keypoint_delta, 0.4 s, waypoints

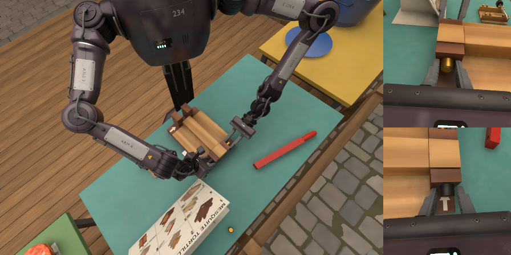R 17 802 176, 55 78 29, 66 -21 -72, 36. L 114 802 264, -63 51 -58, -68 0 74, 27. Base. Camera 880, -7 91 40, 100 8 0

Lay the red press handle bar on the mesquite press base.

R496493497497501504503500498 L506497507496499504505499495 B500500500
